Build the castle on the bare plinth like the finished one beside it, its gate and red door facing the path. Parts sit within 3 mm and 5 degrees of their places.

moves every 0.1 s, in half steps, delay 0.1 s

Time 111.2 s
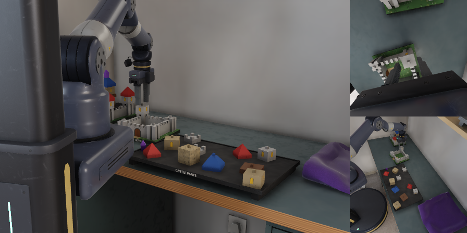C515 R470592650499600500547500588047e458499574

R515440473500502500500
R524454454500504500500
R531468440500504500500
R540486424500506500500
R546500412498506501500
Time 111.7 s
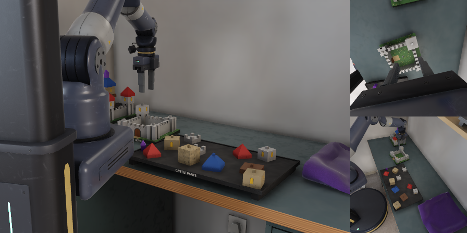C515 R476579639499600501550500587052e460484566

R550508407498506501500
R548510408500506500500
R549512405499506498500
R548512408499506498500
R550512407500506500500
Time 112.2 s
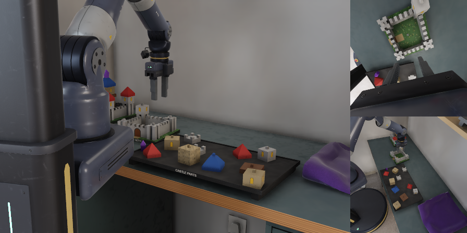C515 R489582615499600500555500584052e466470554

R548512408500506500500
R548512408499506498500
R548512408499508498500
R548512408498508501500
R549514405498506501500
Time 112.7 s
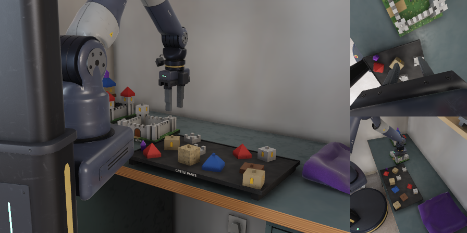C515 R502586590500600500560500580052e474463543

R548516408499506498500
R547520409499506498500
R544530416500506500500
R540542424
R528550446499504498500
